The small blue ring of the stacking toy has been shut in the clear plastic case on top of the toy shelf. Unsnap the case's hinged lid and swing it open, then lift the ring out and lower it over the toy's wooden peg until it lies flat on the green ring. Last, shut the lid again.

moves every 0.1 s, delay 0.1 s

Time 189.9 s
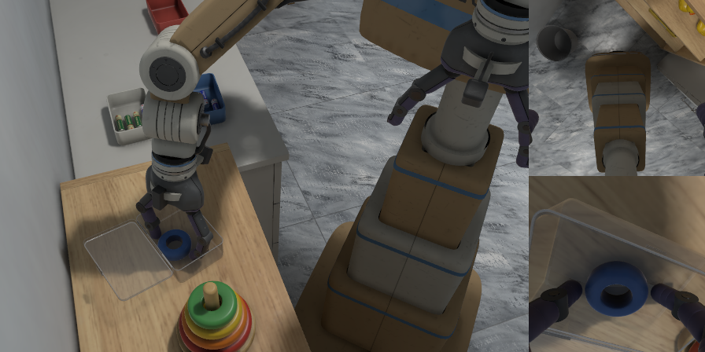C551 R465675359489598482586500449057t500463646i500536646e512570390 L556612356500600500411500545126t500575646i500426647e614531366

hold
hold
hold
Rt500505500i500495500
hold
Ri500495500
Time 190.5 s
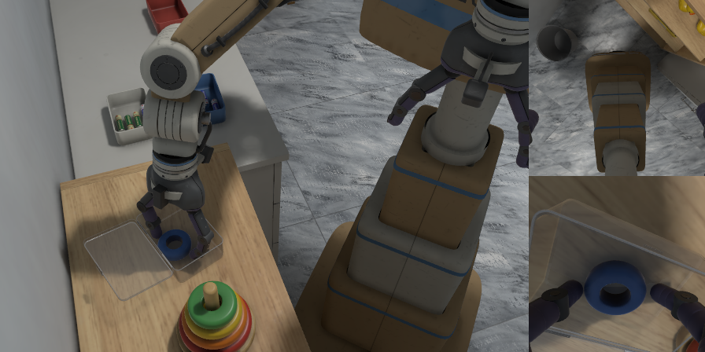C551 R466675359489598482586500449053t500465646i500535647e513570390 L556612356500600500411500545126t500575646i500426647e614531366

Rt500504500i500495500
Rt500501500i500498500
Rt500504500i500493499
Rt500508498i500488497
Rt500509498i500486497
Rt500510498i500486497
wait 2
R502490501
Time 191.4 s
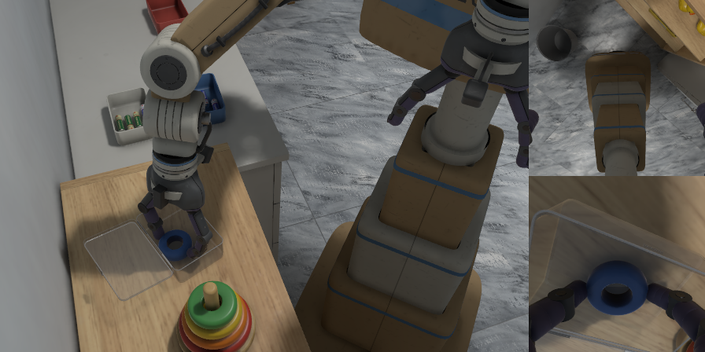C551 R466675359489598482586500449046t500469646i500531646e513570390 L556612356500600500411500545126t500575646i500426647e614531366

R502481502
R502471502
R503465501
R504459498500498500500
R506457494500496500500
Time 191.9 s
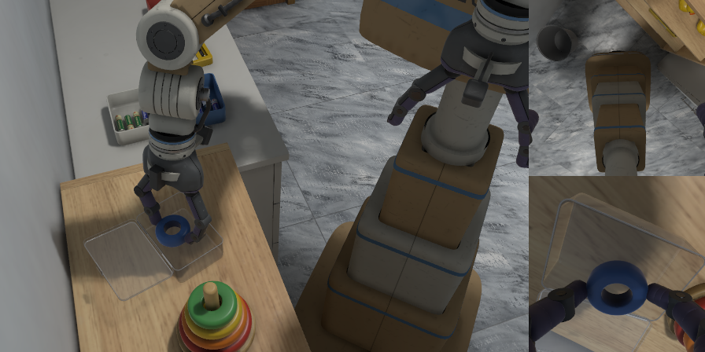C551 R466663360489598482586500449046t500469646i500531646e515563391 L556612356500600500411500545126t500575646i500426647e614531366

R509457487501494500500
R512459482501492500500e500477509
R513466478500491500500e497482508
R514474476500490500500
R516485474500489499500
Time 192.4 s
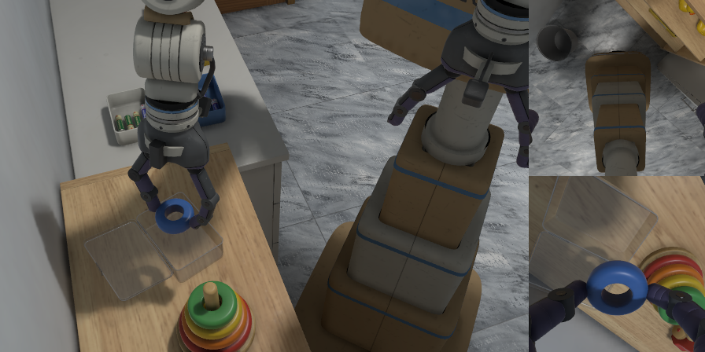C551 R471644351491598481592500460046t500469646i500531646e518551394 L556612356500600500411500545126t500575646i500426647e614531366

R517492472500488499500
R517496470500487500500e494518494
R519497467499486500500e492525492
R522498464499485500500e485530492
R522498465500485500500e474534495
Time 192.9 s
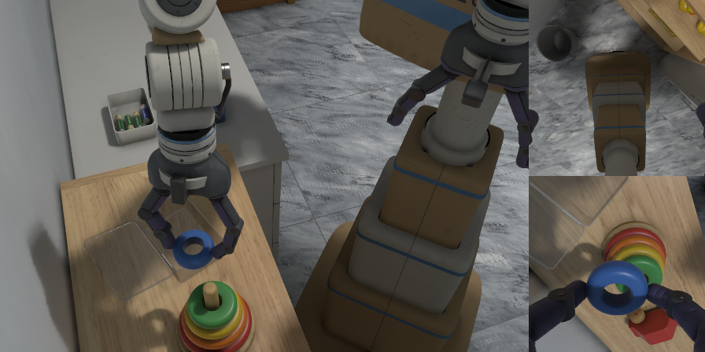C551 R479641335496598480598500482046t500469646i500531646e517556393 L556612356500600500411500545126t500575646i500426647e614531366

R515499478500490500500e477526498
R506499493
hold
hold
R503499502499500500500
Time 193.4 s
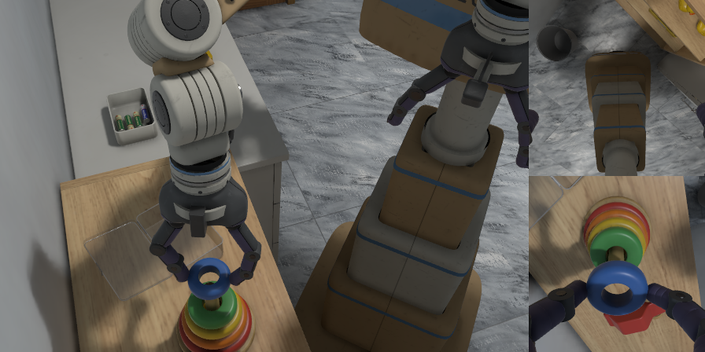C551 R484641327498598480600500493046t500469646i500531646e510564391 L556612356500600500411500545126t500575646i500426647e614531366

R502499502
R502503502
R501509502
R501514503e493519498
R501516503
